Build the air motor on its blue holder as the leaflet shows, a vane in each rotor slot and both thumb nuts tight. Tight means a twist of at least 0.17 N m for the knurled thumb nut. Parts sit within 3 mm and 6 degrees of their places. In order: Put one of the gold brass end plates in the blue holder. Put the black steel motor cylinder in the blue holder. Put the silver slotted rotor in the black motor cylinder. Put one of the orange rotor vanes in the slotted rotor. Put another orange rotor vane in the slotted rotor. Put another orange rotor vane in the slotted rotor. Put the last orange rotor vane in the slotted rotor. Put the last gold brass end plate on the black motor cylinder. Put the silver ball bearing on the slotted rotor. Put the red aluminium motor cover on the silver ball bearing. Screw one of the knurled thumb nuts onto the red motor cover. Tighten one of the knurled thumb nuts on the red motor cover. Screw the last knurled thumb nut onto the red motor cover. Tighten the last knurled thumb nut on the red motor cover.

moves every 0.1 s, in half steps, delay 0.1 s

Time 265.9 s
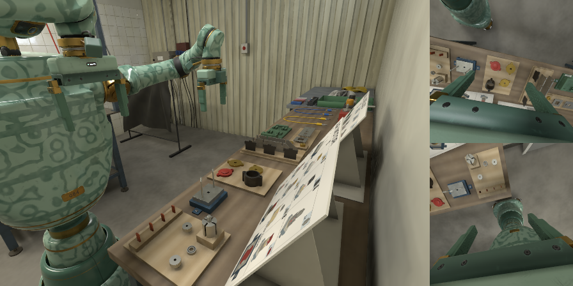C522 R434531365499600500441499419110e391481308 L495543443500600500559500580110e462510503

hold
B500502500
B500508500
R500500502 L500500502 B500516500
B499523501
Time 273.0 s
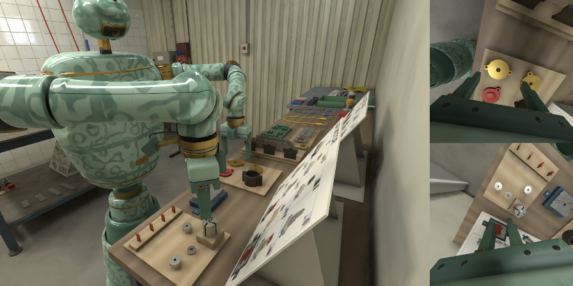C522 R488572338500600500482500598024e416512336 L515594446500600500586500449086e519518516

L497514507500502500500
L497530512
L496542515500502500500
L495542513500502500500
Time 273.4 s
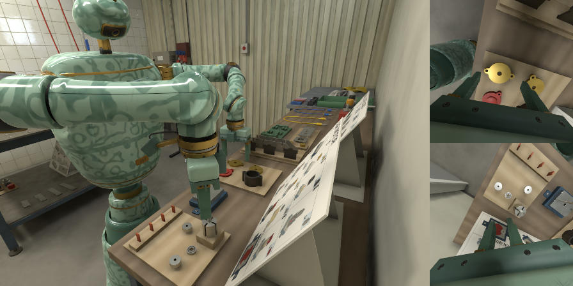C522 R488572338500600500482500598024e416512336 L514599448500600500585500448086e519520516

L496532508
L498520504
L498508501
hold
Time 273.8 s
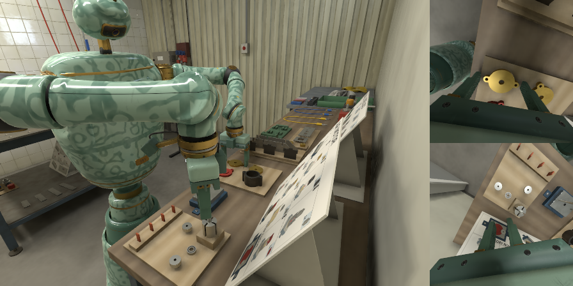C522 R488572338500600500482500598024e416512336 L514605449500600500585500447086e518523517

L500500500500500500479
hold
hold
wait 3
L499480498500498500500
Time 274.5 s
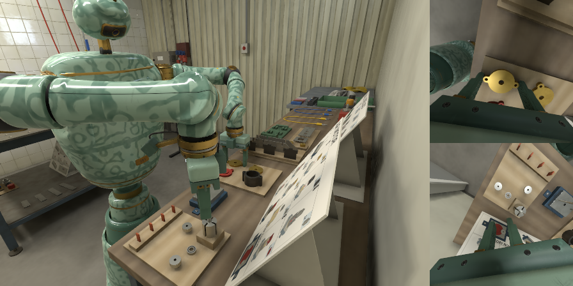C522 R488572338500600500482500598024e416512336 L514605449500600500585500447074e518524517

L497458495500492500500
L489434478500480500500
L478422459498466501500
L467424437498454501500
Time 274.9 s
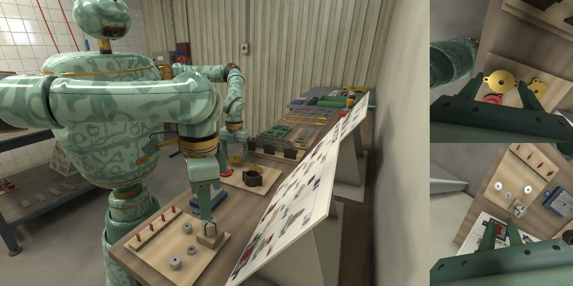C522 R488572338500600500482500598024e416512336 L513597447500600500589500454074e519520516

L461438422500444500500e505446415
L456450411500438500500
L454458408498436501500
L454466408498432501500
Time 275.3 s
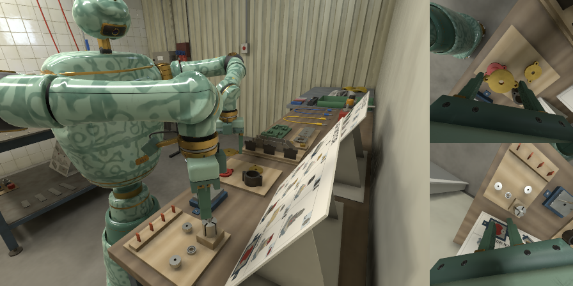C522 R488572338500600500482500598024e416512336 L505584432500600500600500492074e520508500

L452472406498430501500
L451478405497432500500
L452482406497434500500
L457490415498440501500
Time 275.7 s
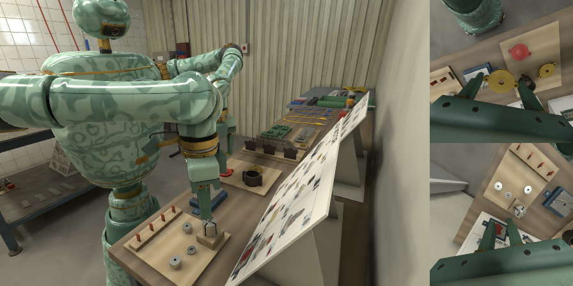C522 R488572338499600500482500598024e416512336 L495578412500600501591500542074e515500478

L462498429498444501500
L473504448497452500500
L484508467497462500500
L492506486497480500500
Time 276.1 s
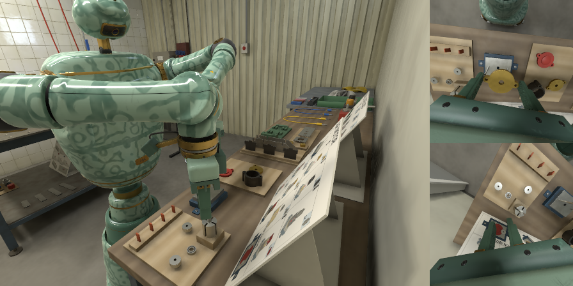C522 R488572338500600500482500598024e416512336 L487578396500600501566499575074e507497461

L499502498498494501500
hold
L500498503500500500500
L498498501
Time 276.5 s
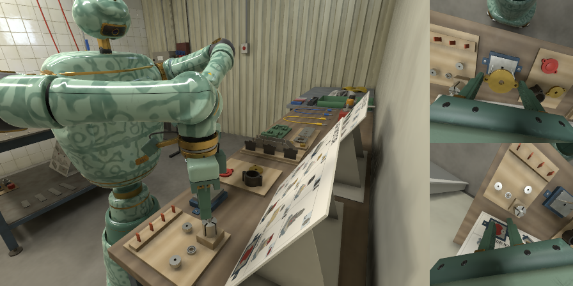C522 R488572338500600500482500598024e416512336 L487579394500600500558501581074e506498460

hold
hold
hold
L500500500
L500504503
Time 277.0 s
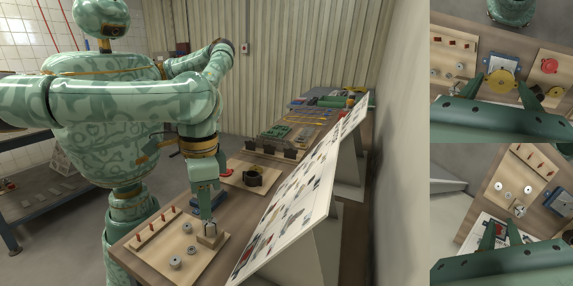C522 R488572338500600500482500598024e416512336 L487579394500600500558500581074e506498459

L501508504
L501508504
L500508503
L498508501
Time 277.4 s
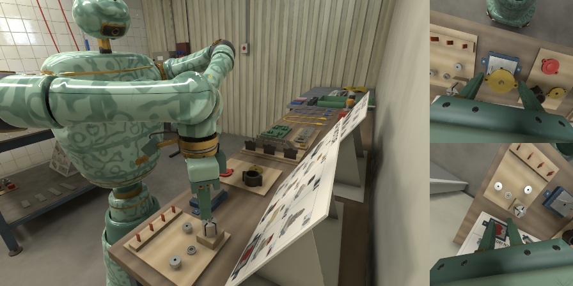C522 R488572338500600500482500598024e416512336 L487581395500600500558500581074e506499460

L498508501
L498508501
L498508501
L498508501
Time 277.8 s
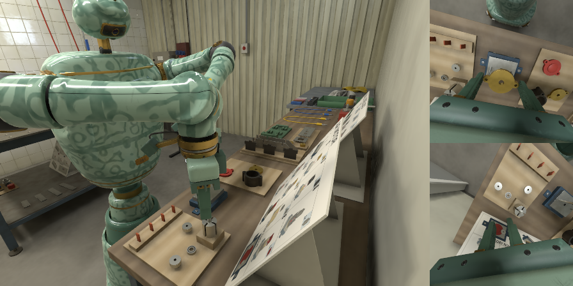C522 R488572338500600500482500598024e416512336 L487583395500600500558500581074e506500459

L498510501
L498510501
L498506501
hold
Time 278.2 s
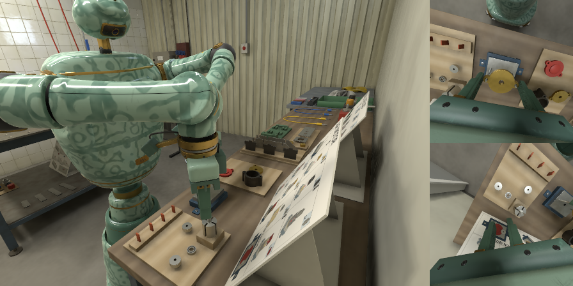C522 R488572338500600500482500598024e416512336 L487585395500600500558500581074e507501459

hold
hold
L498512501
L500526503
L500534503
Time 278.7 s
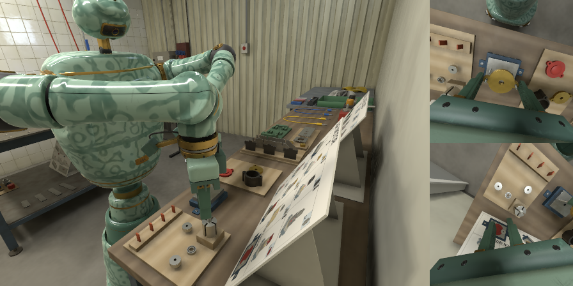C522 R488572338500600500482500598024e416512336 L487588395500600500558500581074e507503458

L498536501
L498538501500502500500
L498536501
L500528503
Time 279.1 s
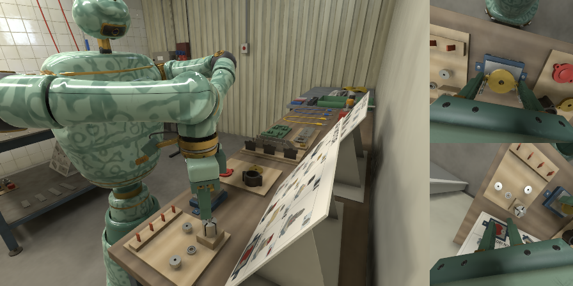C522 R488572338500600500482500598024e416512336 L487597395500600500559501581074e507509457

L500518503
L498508501
hold
hold
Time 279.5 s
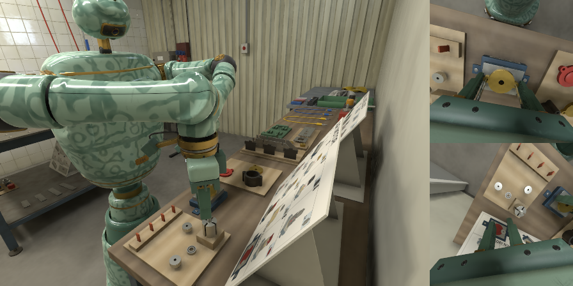C522 R488572338500600500482500598024e416512336 L487599395500600500559500581074e507511456

L498500501500500500510
hold
hold
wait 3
L498476501
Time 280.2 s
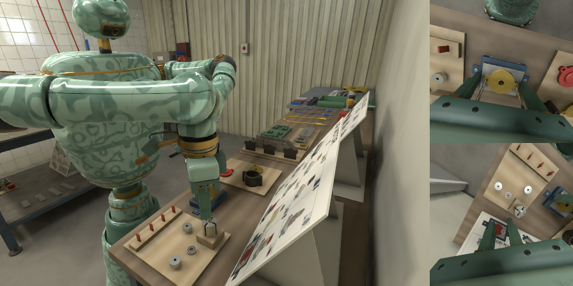C522 R488572338500600500482500598024e416512336 L487599395500600500559500581084e507511456

L500450500
L500420500
L505402504500504500500
L536414519500524500500
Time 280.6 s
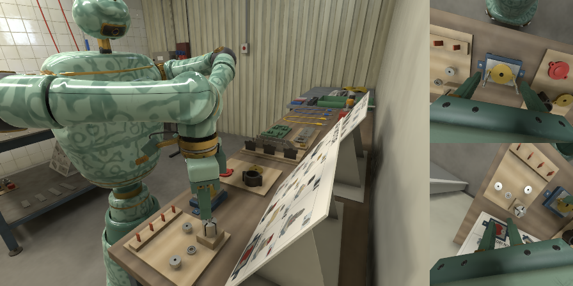C522 R488572338500600500482500598024e416512336 L487584395500600499560501580084e507501460

L570444536501548502500
L594478548503572500500
L602506553502588499500
L601526551502598499500
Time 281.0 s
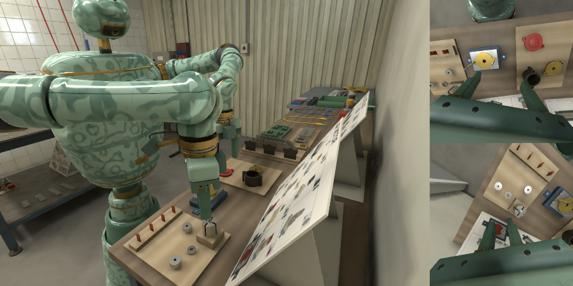C522 R488572338500600500482500598024e416512336 L502577402499600499587501550084e512502470

L597540549502602499500e524558554
L580556543502602499500
L561562533500596497500
L536556519500582497500
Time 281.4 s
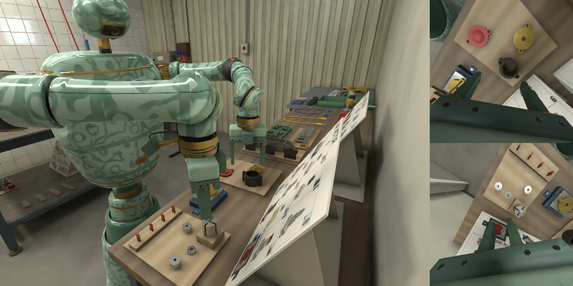C522 R488572338500600500482500598024e416512336 L521587412499600500597501477084e518514482

L516540508500564497500
L502522503499538498500
hold
hold
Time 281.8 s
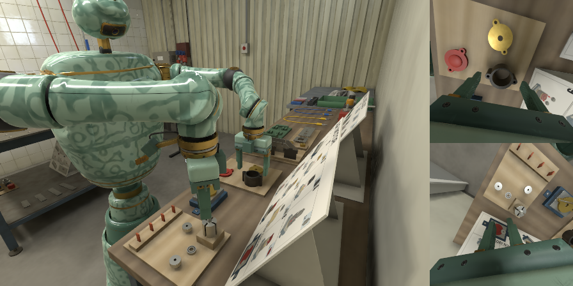C522 R488572338500600500482500598024e416512336 L525594413499600500581500441084e518524484

hold
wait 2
L499510498
L499522496
L500530497
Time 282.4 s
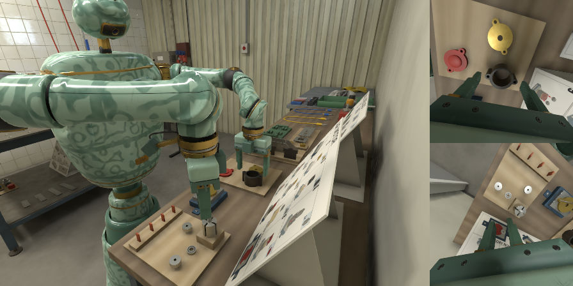C522 R488572338500600500482500598024e416512336 L525595413500600500581500441084e518524484

L500528500502500499500
L498522501
L498512501500500500500
hold
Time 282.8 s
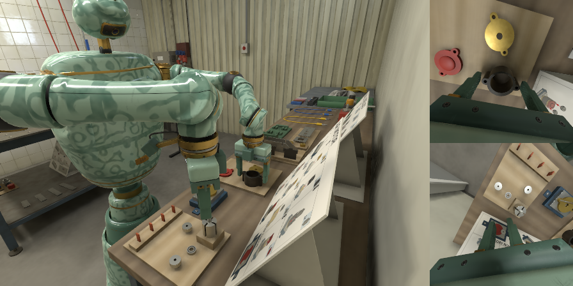C522 R488572338500600500482500598024e416512336 L525601413500600501581500441084e518527482

hold
L500498500500500500481
hold
hold
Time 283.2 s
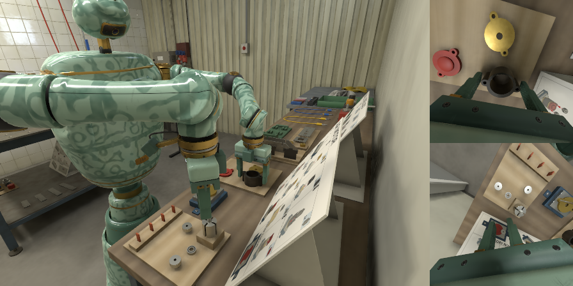C522 R488572338500600500482500598024e416512336 L525601413500600500581501441074e518528482

hold
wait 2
L497482500500502500500
L494460499500508500500
L487432495500526500500
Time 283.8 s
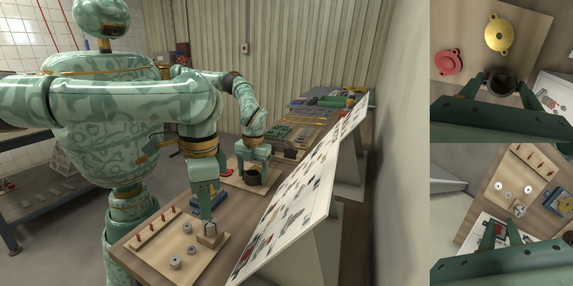C522 R488572338500600500482500598024e416512336 L524599413500600500580501440075e518527482

L475412489500544500500
L458408479500560500500
L439420470500570500500
L424434463500578500500
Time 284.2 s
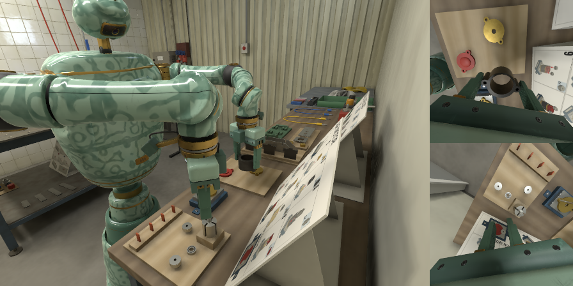C522 R488572338500600500482500598024e416512336 L518582409500600500554500416075e518520482

L416448459500582500500e487478458
L411462458500584500500e483486448
L408476458501582502500
L419494462501578502500
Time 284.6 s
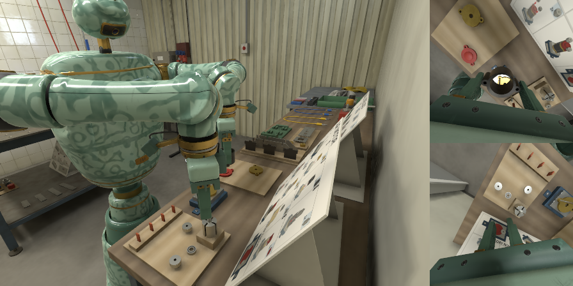C522 R488572338500600500482500598024e416512336 L500573401500600501495501400075e515515473

L431508469498572501500
L454516481498560501500
L476518490500546500500
L492512496500526500500
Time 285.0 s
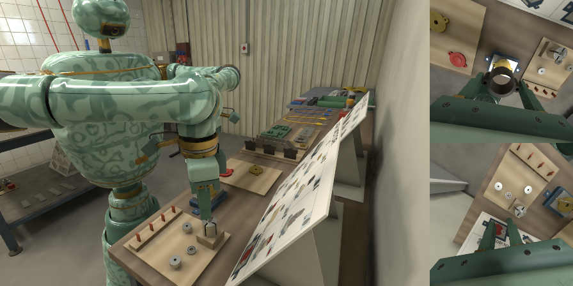C522 R488572338500600500482500598024e416512336 L487575395500600501448501415075e511519464

L497504500
hold
L500498503500500500500
hold
hold
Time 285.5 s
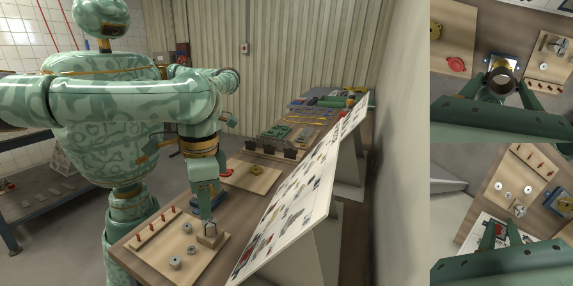C522 R488572338500600500482500598024e416512336 L487576395500600501441500419075e511522463

hold
L500498500
L499502498
L499508498498500501500
L499510498
L498508501
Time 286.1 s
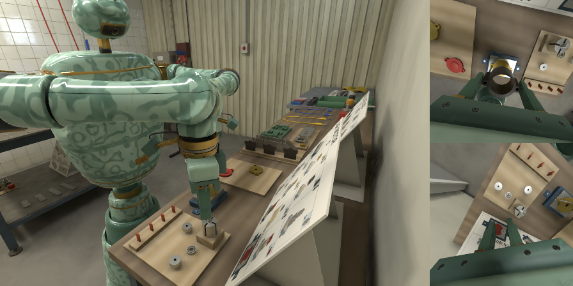C522 R488572338500600500482500598024e416512336 L487578394499600500441500419075e511523463

L498506501
L498508501
L498508501
L498508501
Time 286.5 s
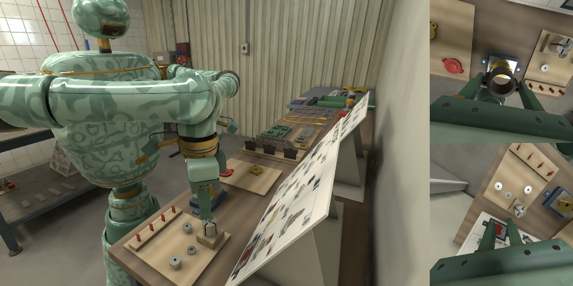C522 R488572338500600500482500598024e416512336 L487580394499600500441500419075e511525463

L500508500
L500506500
hold
hold
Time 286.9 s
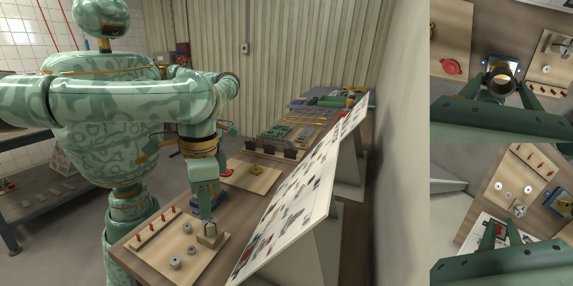C522 R488572338500600500482500598024e416512336 L487582394499600500441500419075e511526463

hold
L498508501
L498522501
L498530501
L500530503
